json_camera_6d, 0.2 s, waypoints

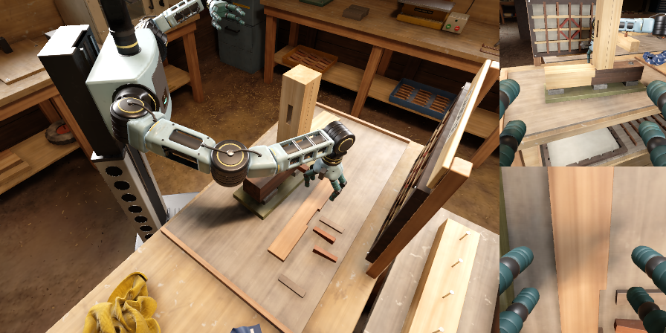R 239 67 915, 0 66 75, 79 46 -41, 73, tips 19 -45 131, 19 45 131, -19 45 131, -19 -45 131. L -79 -603 1150, 52 72 -46, -85 38 -37, 95, tips 19 56 131, 19 -55 131, -19 -55 131, -19 55 131. Base. Camera 807, 0 -66 -75
{"right": {"position": [0.239, 0.067, 0.915], "rotation": [0.612, -0.592, 0.524, 0.791, 0.456, -0.409], "gripper": 0.073, "thumb": [0.019, -0.045, 0.131], "index": [0.019, 0.045, 0.131], "middle": [-0.019, 0.045, 0.131], "ring": [-0.019, -0.045, 0.131]}, "left": {"position": [-0.079, -0.603, 1.150], "rotation": [0.091, -0.586, -0.805, -0.849, 0.377, -0.371], "gripper": 0.095, "thumb": [0.019, 0.056, 0.131], "index": [0.019, -0.055, 0.131], "middle": [-0.019, -0.055, 0.131], "ring": [-0.019, 0.055, 0.131]}, "base": [0.000, 0.000, 0.000]}

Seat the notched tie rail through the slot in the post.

{"right": {"position": [0.239, 0.082, 0.931], "rotation": [0.613, -0.592, 0.523, 0.790, 0.456, -0.409], "gripper": 0.074, "thumb": [0.019, -0.045, 0.131], "index": [0.019, 0.045, 0.131], "middle": [-0.019, 0.045, 0.131], "ring": [-0.019, -0.045, 0.131]}, "left": {"position": [-0.079, -0.603, 1.150], "rotation": [0.092, -0.586, -0.805, -0.849, 0.376, -0.371], "gripper": 0.096, "thumb": [0.019, 0.056, 0.131], "index": [0.019, -0.056, 0.131], "middle": [-0.019, -0.056, 0.131], "ring": [-0.019, 0.056, 0.131]}, "base": [0.000, 0.000, 0.000]}
